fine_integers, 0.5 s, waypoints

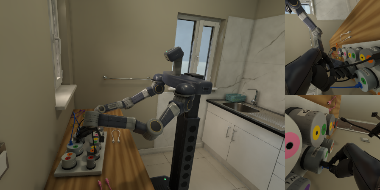R 714 42 946, 82 18 -55, -21 98 0, 0, tips 10 40 124, 16 55 127, 6 45 63, -10 43 56, -22 42 51. L 631 153 1052, 49 -59 -64, 77 64 0, 0, tips 18 -40 107, 19 -53 109, 7 -45 63, -10 -43 56, -22 -42 51. Base. Camera 604 1044 1504, -28 -92 -26, -96 28 6
71389,4191,94563,-2209,21394,1254,0,1001,3992,12394,1645,5517,12663,617,4480,6265,-1046,4257,5580,-2209,4183,5102,63071,15293,105230,9807,20943,-4579,0,1752,-3979,10692,1892,-5347,10860,678,-4495,6275,-1015,-4339,5565,-2192,-4185,5065,0,0,0

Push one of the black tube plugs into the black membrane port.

71418,4291,94649,-2226,21376,1238,2058,1609,2032,12359,1459,7203,12450,620,4241,7232,-1032,3998,6584,-2114,3970,5820,63072,15309,105195,9804,20940,-4582,52,2157,-6523,8653,2487,-2826,8733,679,-4497,6268,-1019,-4297,5571,-2145,-4164,5079,0,0,0
